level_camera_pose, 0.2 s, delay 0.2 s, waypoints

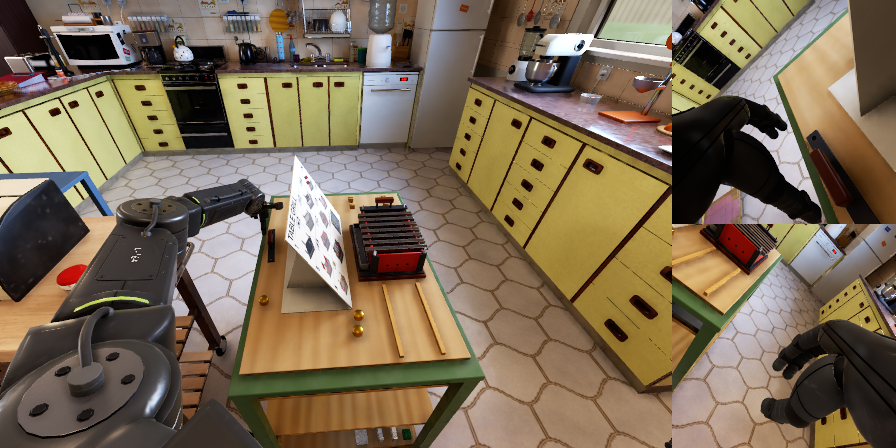R 433 442 67, 0 99 11, 2 -11 99, 28, tips 12 19 104, 20 59 105, 5 60 105, -9 34 55, -18 32 50. L -236 551 700, -1 100 4, 16 4 -99, 76, tips 12 5 105, 20 -83 105, 5 -83 106, -8 -34 55, -18 -33 50. Base. Head 36 38. Camera 656, 0 62 78, 100 0 0
R608610267500599511502489599028t500500500i500500500m500500500r500500500l500500500 L441638425499600504516504401076t500500500i500500500m500500500r500500500l500500500 B500500500 E500500

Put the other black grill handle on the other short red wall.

Rl500500499 L444643423499600504516504401075r500500499 E499500
